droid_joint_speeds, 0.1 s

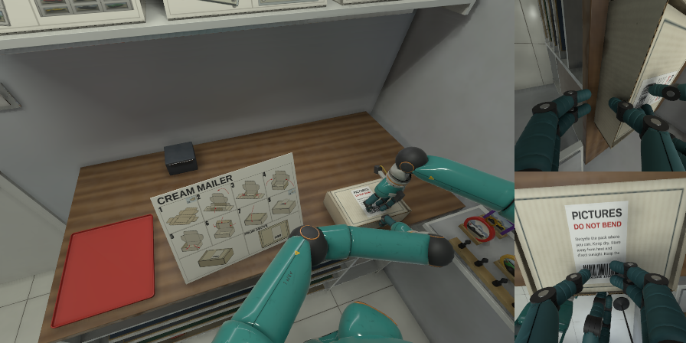R joints 91 56 -75 88 -88 84 -58, 528 -194 928, 1 0 -100, 33 -95 0, 27, tips 0 -22 146, 12 22 147, -12 21 146. L joints 89 -7 -72 72 33 -91 -68, 459 -219 892, 61 -3 -79, 75 33 57, 24, tips 0 21 146, 12 -21 147, -12 -21 146. Torso joints 469. Base. Camera 82 197 1605, 65 2 -76, 5 -100 1

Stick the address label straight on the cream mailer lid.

[-0.01, 0.03, 0.00, 0.05, 0.00, -0.01, 0.02, 0.76, 0.000, 0.000, 0.000, 0.000, 0.000, 0.000, 0.000, 0.000, 0.000, 0.00, 0.00, 0.00, 0.00, 0.00, 0.00, 0.00, 0.77, 0.000, 0.013, -0.004, 0.000, 0.000, 0.000, 0.000, 0.000, 0.000, 0.000, 0.000, 0.000, 0.00]
